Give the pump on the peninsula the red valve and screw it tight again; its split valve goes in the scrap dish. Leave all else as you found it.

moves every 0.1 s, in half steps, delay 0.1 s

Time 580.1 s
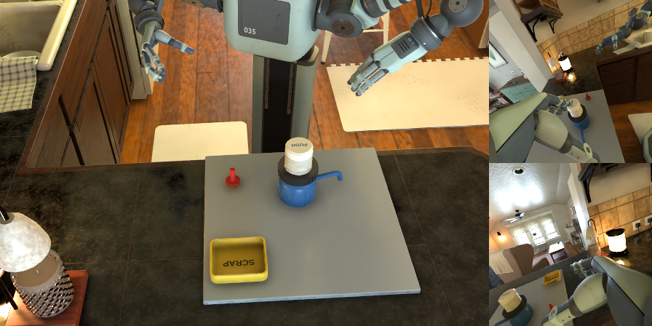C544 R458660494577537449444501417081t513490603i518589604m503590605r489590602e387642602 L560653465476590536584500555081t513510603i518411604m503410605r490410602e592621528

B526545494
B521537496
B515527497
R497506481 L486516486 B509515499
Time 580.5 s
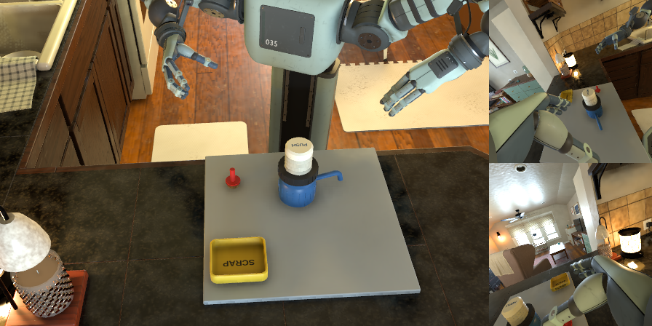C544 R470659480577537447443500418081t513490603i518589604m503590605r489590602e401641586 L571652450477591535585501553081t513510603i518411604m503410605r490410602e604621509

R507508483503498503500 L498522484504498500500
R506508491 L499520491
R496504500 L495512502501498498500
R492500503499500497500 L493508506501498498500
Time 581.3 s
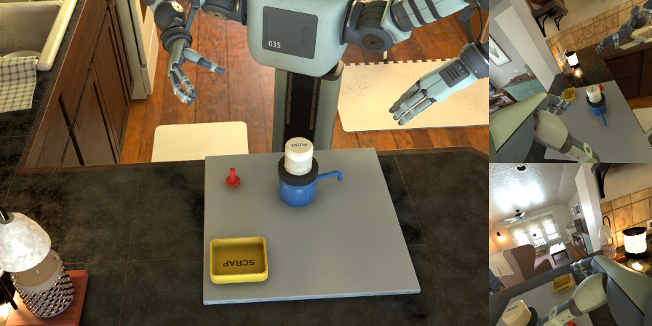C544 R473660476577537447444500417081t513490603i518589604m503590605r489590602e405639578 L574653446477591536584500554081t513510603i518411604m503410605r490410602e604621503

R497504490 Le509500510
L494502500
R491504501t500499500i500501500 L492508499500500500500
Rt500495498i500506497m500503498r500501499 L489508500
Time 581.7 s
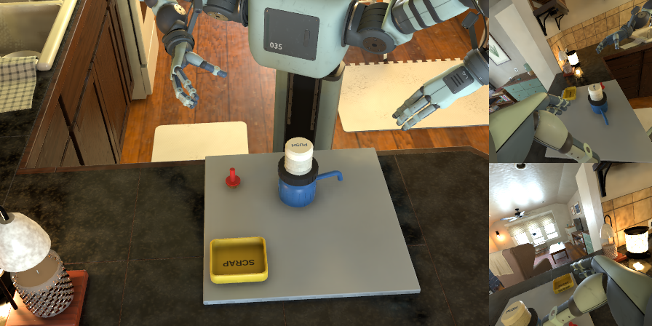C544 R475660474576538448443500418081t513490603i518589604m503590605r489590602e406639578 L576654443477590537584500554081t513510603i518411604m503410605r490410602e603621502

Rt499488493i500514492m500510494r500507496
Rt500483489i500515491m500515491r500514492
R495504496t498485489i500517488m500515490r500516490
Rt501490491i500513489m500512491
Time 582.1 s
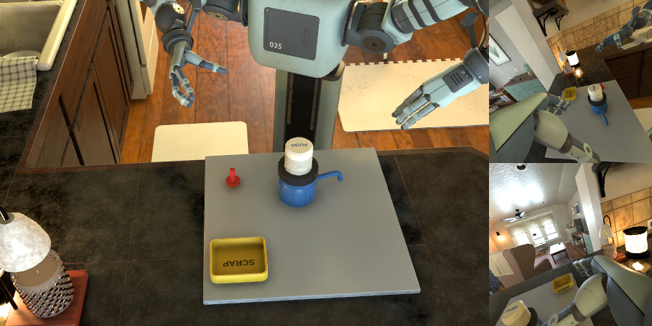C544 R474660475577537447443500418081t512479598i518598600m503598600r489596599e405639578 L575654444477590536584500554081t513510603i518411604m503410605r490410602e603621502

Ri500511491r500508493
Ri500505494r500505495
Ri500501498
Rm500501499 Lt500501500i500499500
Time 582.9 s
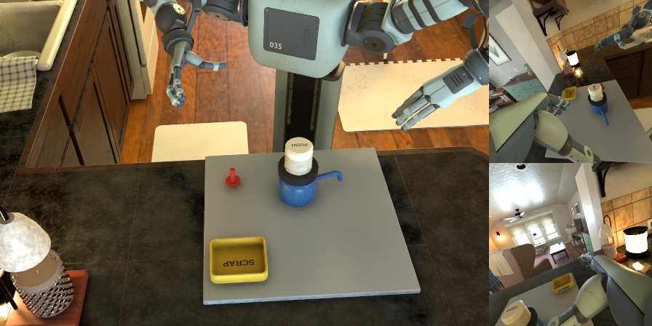C544 R474660475576537447443500418081t513469589i518610590m503611591r489611588e405639578 L575654444477590537584500554081t512515602i518408603m503407603r489408601e603621502

Lt500510491r500489492
Lt501505495i500493493m500492494r500494495
Li500496496r500495496
hold
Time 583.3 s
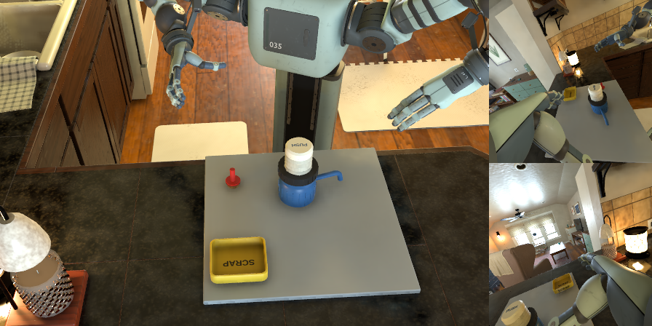C544 R474660475576537448443500418081t513469589i518610590m503611591r489611588e405639578 L575654444477590537584500554081t512531590i518392592m503393593r489393591e603621502

R500508494 L483510500502500501500t500497502i500506504m500504503r500505504
R516520487 L464520499506502502500t500494505i500507505m500508506r500506504
R537538478 L440534493509506504500t500491508m500510508r500506504
R553552469 L422544486511508504500t500491507i500505504m500505504r500505504
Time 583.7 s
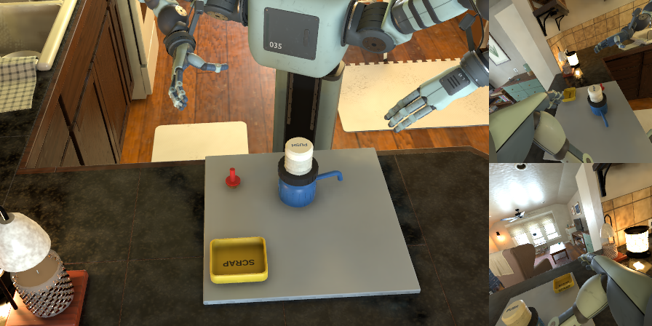C544 R476662474576537447443500418081t513469589i518610590m503611591r489611588e406638576 L573655444476589538585500553081t513529591i518394593m503394594r489394592e603623500

R562560464 L410550482515508506500i500505503m500504503r500504503
R564562463 L408550483515508506500t500501499i500505503r500504503
R565562466 L408548487514508508500t500501499i500503502
R565562468 L409544492514508508500t500499500
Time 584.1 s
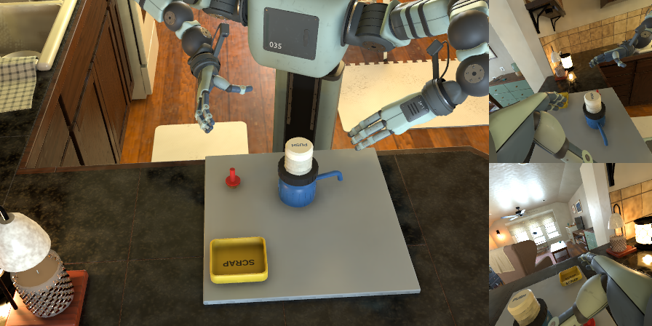C544 R490673467576538447443500418081t513469589i518610590m503611591r489611588e412636559 L556664441475584549588499548081t513521598i518401598m503400599r490399596e598630491

R555556475502498501500e587488395 L409544492514508508500t500495502i500503501m500503501
R538544481e579490415 L407544491514508508500t500499500i501500500m500501500
R520530488 L415542492512508507500t500500501i500499500m500499500
L435532496510506506500t500501500m500499500
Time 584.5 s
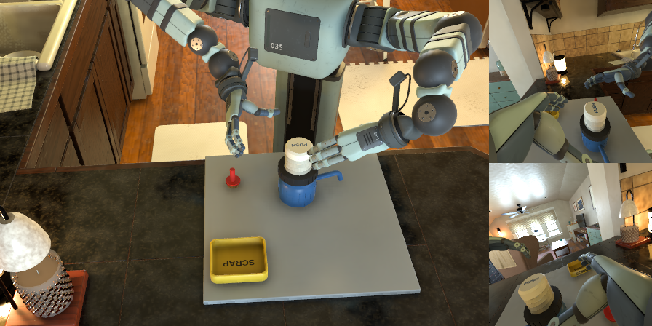C544 R504684462576538448444500417081t513469589i518610590m503611591r489611588e421638544 L537674438473576559591499542081t513519598i518403599m503402600r490401597e589639482

R495508496 L458522496m500499500
hold
L494506498502500501500
hold
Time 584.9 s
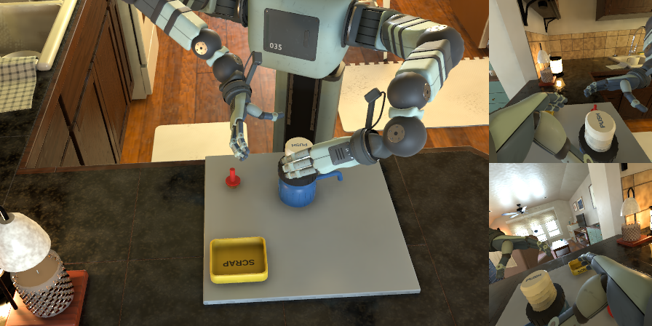C544 R505685462577538448444500417081t513469589i518610590m503611591r489611588e423638542 L527678438473572563592500539081t513520598i518401599m503401600r490401597e583643479

hold
hold
hold
hold
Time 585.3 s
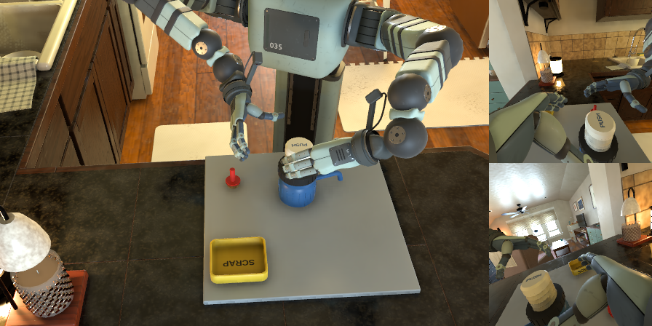C544 R505685461577538448444500417081t513469589i518610590m503611591r489611588e423638541 L528678438473572564592500539081t513520598i518401599m503401600r490401597e582643479

L494504498
L493506497
hold
R491506496
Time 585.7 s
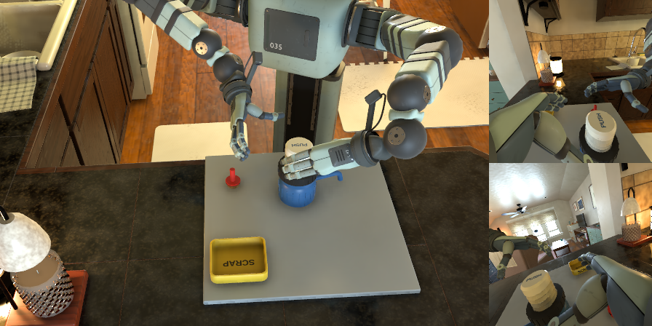C544 R505685462577538448444500417081t513469589i518610590m503611591r489611588e423638542 L527678437473572564592500539081t513520598i518401599m503401600r490401597e582643478

hold
R493510495501500498500t500501502i500498502m500498502r500499502
R500524489498500495500t500505504i500495504m500495504r500495504
R509544484495500491500t500504504i500495504m500495504r500495504
R520564478492500488500t500504503i500495504m500495504r500494504
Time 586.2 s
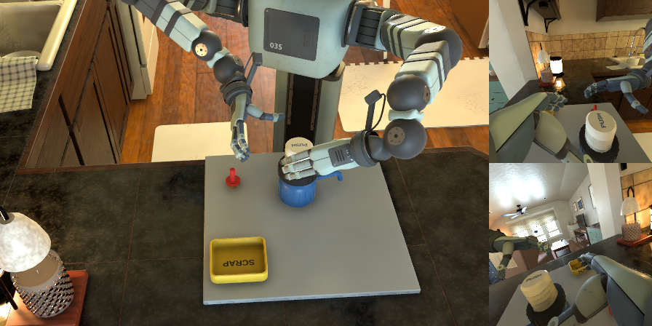C544 R506686461577536447443500418081t513470591i518608591m503609592r489610589e423640540 L527678437473572564592500539081t513520598i518401599m503401600r490401597e582644478

R526574474491502486500i500495504m500495504r500495504
R530578473489502485500i500495504m500495504r500496504
R532572474489502485500t500501502i500495504m500495504r500496503
R532560474492502488500t500502502i500494504m500495504r500495504
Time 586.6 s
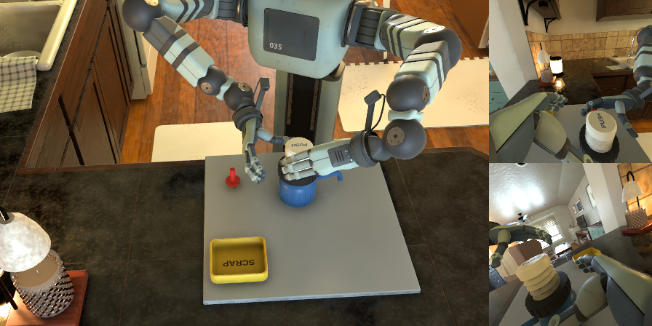C544 R512699456579525444442500418081t513474594i517602596m503603597r489603594e429652529 L527678437473572564592500539081t513520598i518401599m503401600r490401597e582644478

R529546477495500491500t500503502i500494504m500495503r500494504
R521534485496500494500t500504502i500493504m500494503r500494503
R513526490497500497500t500504502i500494503m500494503r500493503
R504516495t500504503i500493504m500495503r500494503
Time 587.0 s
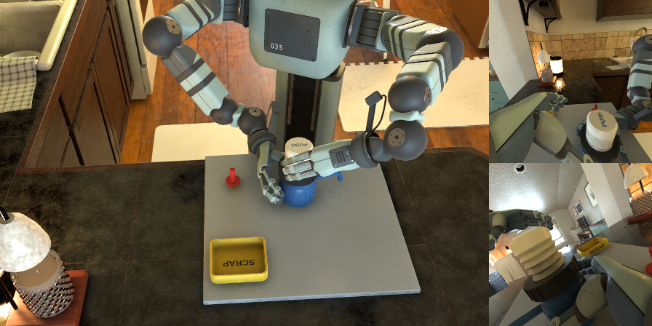C544 R519708451580518443442500419081t513478597i517595601m503597602r490597599e440660520 L527678437473572564592500539081t513520598i518401599m503401600r490401597e582643479

Rt500504503m500495503
Rt500504502i500496502m500495502r500496502
Rt500505502i500497501m500494501r500496501
Rt500506503i500501499m500495500r500496500
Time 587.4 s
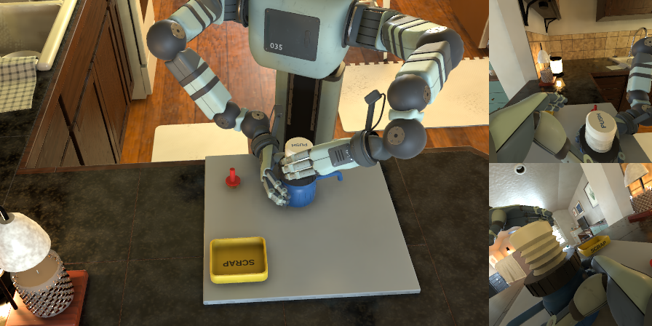C544 R520709451580517442442500419081t513483600i517589604m503590605r490591602e441662520 L527678437473572564592500539081t513520598i518401599m503401600r490401597e582643479

Rt500505503m500495500r500495500
Rt500504502m500495500r500495500
Rt500505502i500503499m500495500r500495500
Rt500501500m500495500r500495500
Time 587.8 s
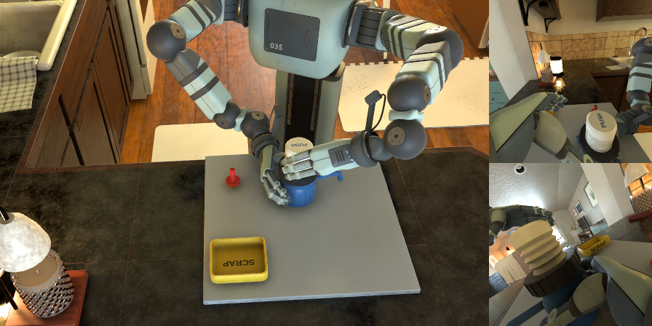C544 R521709451580517443442500419081t513487602i517589603m503584605r490585602e441662520 L527678437473572564592500539081t513520598i518401599m503401600r490401597e582643478

Rt500507502i500499500m500499500r500499500
Rt500522504i500490502m500495500r500498500
Rt501537505i500483504m500491500
Rt500539503i500483503m500487500r500493501
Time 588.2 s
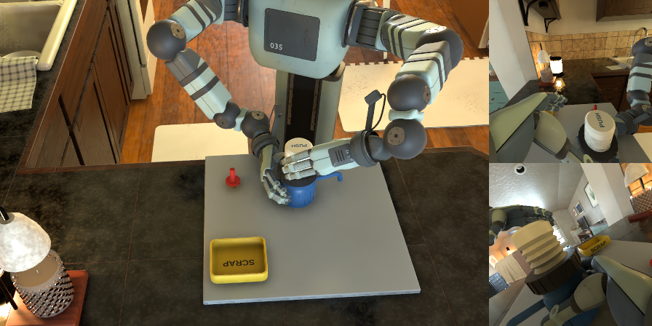C544 R521709451580517443442499419081t513490603i518587604m503584605r489584602e441662519 L527678437473572564592500539081t513520598i518401599m503401600r490401597e582643478

Rt500536503m500484500r500491501
Rt499533502m501483499r501490502 L494504498
Rt499531501i499484503m501483499r501490501
hold
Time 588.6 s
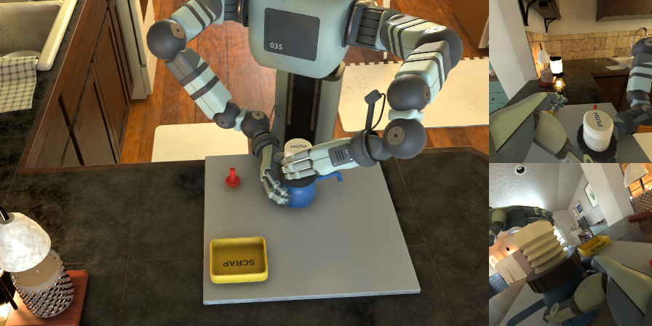C544 R520709451580517442442499419074t514498605i518585604m503584605r489583602e441662519 L527678437473572564592500539081t513520598i518401599m503401600r490401597e582644478

hold
Le544498509
Le553496513
Le556494516
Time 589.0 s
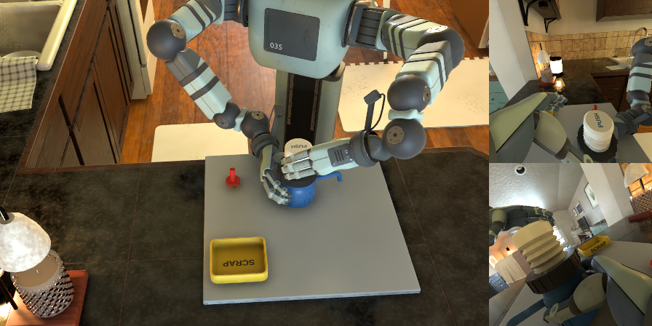C544 R520709450580517442442499419074t514497605i518585605m503583605r489583602e442662519 L527678437473572564592500539081t513520598i518401599m503401600r490401597e583643479

hold
Le550496516
L497504497
Rt498529500i498485502r501491501 Le546496518
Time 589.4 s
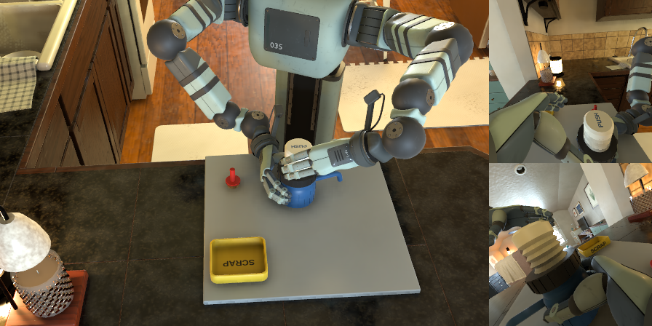C544 R520709450580517442442499419074t514497605i518584605m503583605r489583602e442662519 L527678438473572564592500539081t513520598i518401599m503401600r490401597e587642480

L495504496498500499500
R496508500 L496506499
L493514501500508500500
L491524507500516500500
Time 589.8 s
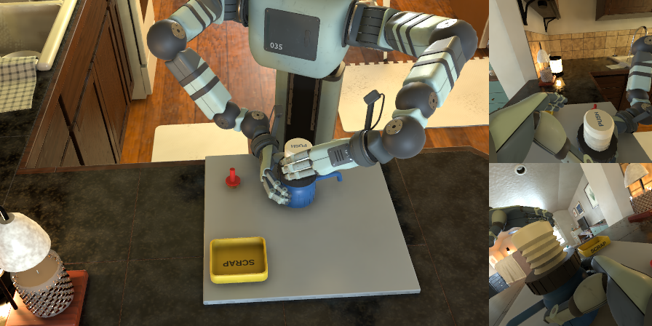C544 R520709450580517442442499419073t513497605i518584605m503582605r490582602e442662519 L527679438473572564592500539081t513520598i518401599m503401600r490401597e589641481

L486538514500522500500
L484544519501528498500
L484548519501532498500
L482548519500532500500
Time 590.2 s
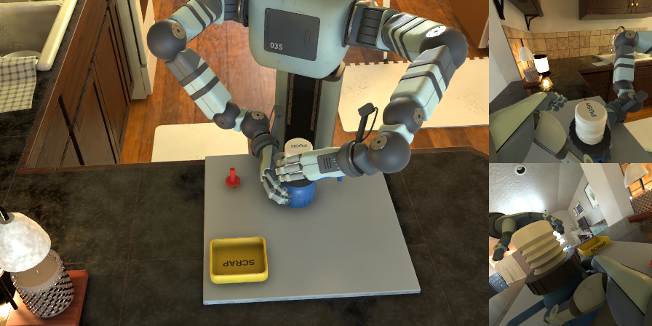C544 R520709450580517442442499419073t513497605i518584605m503582605r490582602e442662519 L525686442486572568598500521081t513520598i518401599m503401600r490401597e584644479

L484548519500532500500
L486546518500530500500
L488536515500522500500
R495504502500500500500 L496502499500500500500
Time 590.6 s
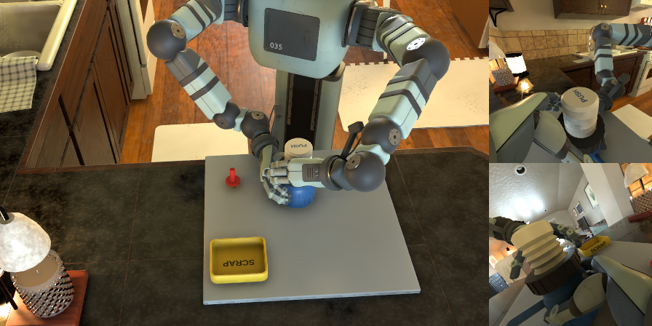C544 R520709450580517442442499419073t513497605i518584605m503582605r490582602e442662519 L523696447501572569600500498081t513520598i518401599m503401600r490401597e576648476

hold
hold
hold
hold
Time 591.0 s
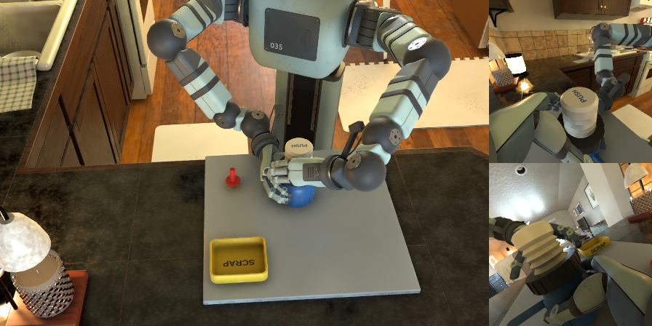C544 R520709451580517442441499419073t513497605i517583605m503582605r489582602e442661519 L524695447500572569600500500081t513520598i518401599m503401600r490401597e576648476

L494504498
L491514505501492498500
Rt498528501i499487502m502485500r501491501 L489522511501486498500
L491516507500490500500
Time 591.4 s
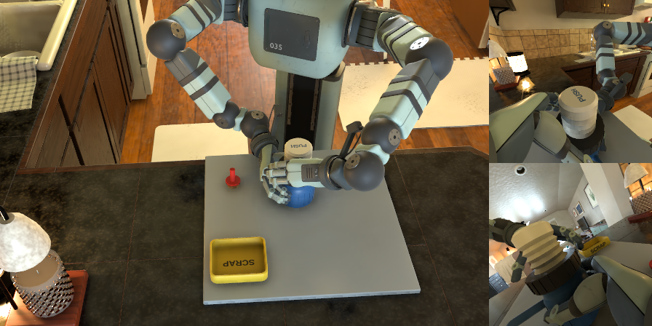C544 R520709451580517442442499419073t513497605i517583605m503582605r489582602e442661520 L523697448497572570600500504081t513520598i518401599m503401600r490401597e578648476

hold
hold
L497504497
L497504497t495503499i500508504m500508505r499498501
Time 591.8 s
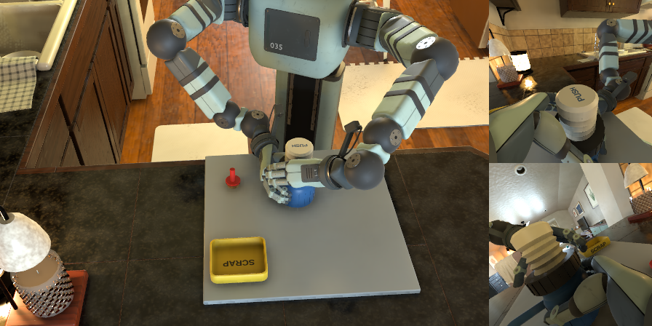C544 R520709451580517442441499419074t512496605i517583605m503582606r489582603e442661520 L522698449495572569600500507081t513520598i518401599m503401600r490401597e580648477

Lt492498501i500520506m500518504
Lt494489505i500521506m500520503
Lt500479506i500521503m500521501
Lt503475505i500503501m500502501
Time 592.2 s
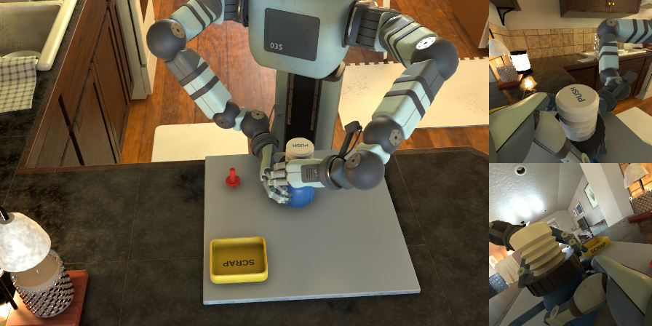C544 R520709451580517442442499419074t512496605i518583605m503582606r489582603e442661520 L522698449495572569600500507081t506515601i518418605m503417604r489399598e580648477

Lt504475502i500514500m500513501
Rt501529501m501486499 Lt505472501i500522500m500518500
Lt506470500i500523500
Lt505469500
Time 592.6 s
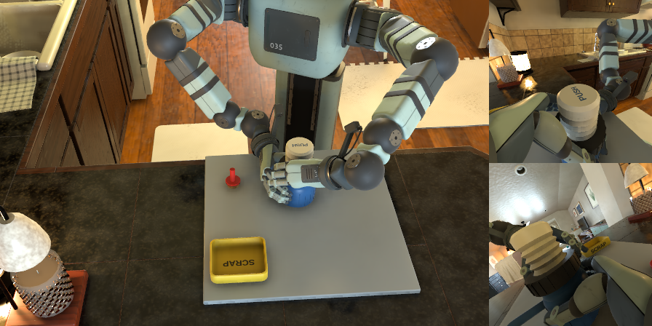C544 R520709451580517442442499419074t512496605i518583605m503581606r489581603e442661519 L522698448495572569600500507076t508507603i519418604m503418605r489399598e580648477

hold
Lt503469500
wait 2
L499502497501474498500
L503502499501446498500
L508502501500422500500
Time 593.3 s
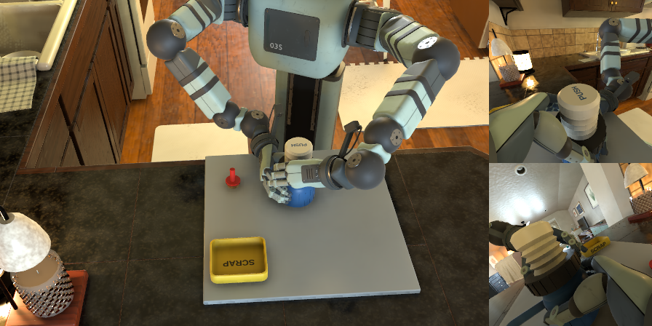C544 R520709451580517442442499419073t512496605i517583605m503581606r489581603e442661520 L522698448490572569599500514076t509506603i519418604m503418606r489399598e584647477

L507502503500406500500
L504502506498400499500
L500502506499398497500
Rt501528501i498489501r502492501 L495504507501396498500
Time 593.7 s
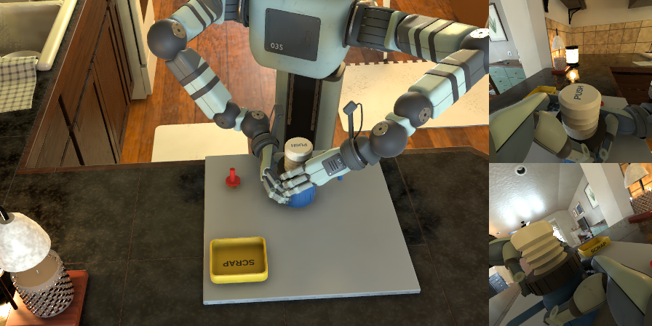C544 R520709451580517442441499419073t512496605i517583605m503581606r489581603e441661520 L523698448450572549570500571076t509506604i519418604m503418606r489399598e610649487

L493504506500398500500
L495504502500414500500e527504524
L494506500501428498500
L493506497501432498500
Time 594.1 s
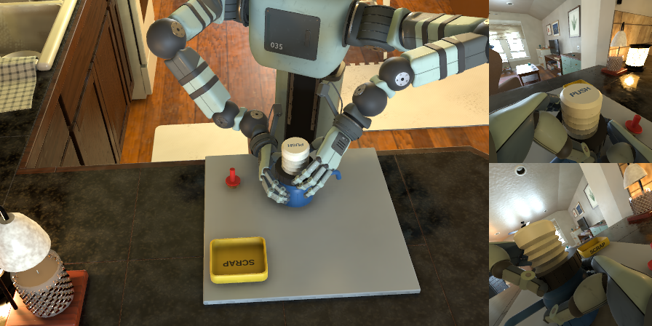C544 R519709451580517442441499419073t514497605i516583605m503582606r489582603e441661520 L523697449430571505507499600076t510506604i519418604m503418606r489399598e614646492

L493506497501436498500
L493506497501440498500
Rt498526501i499487502m501484499 L493506495499440497500e409448502
L493508495498436499500
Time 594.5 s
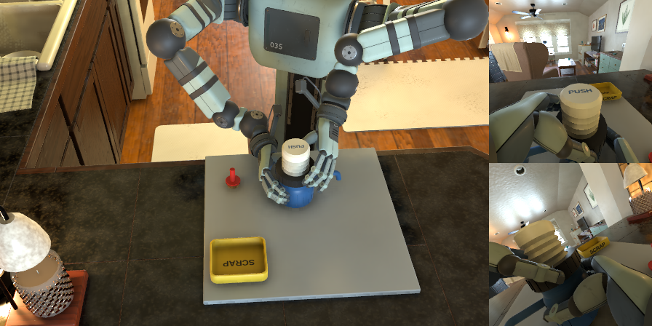C544 R519709450580517442441499419073t514498605i516584604m503582606r489582603e441662520 L523697450435572475463499593076t511506604i519418604m503418606r489399598e590629488

L491508494498428499500
Rt496526501m502484499r502492501 L492506493498420499500e377466544
L490506492498420499500e390468560
L493508491498428499500e415478561
